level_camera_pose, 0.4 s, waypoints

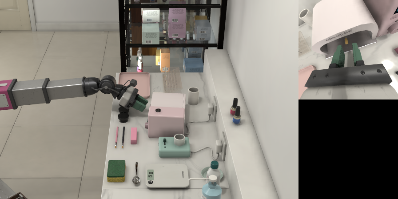R -28 1085 1724, 86 49 -16, -25 11 -96, 24. Camera 1145, 0 52 85, 100 0 0
R493771681586549484475511404024

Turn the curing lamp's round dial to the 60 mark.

R485769674575558469437551442036
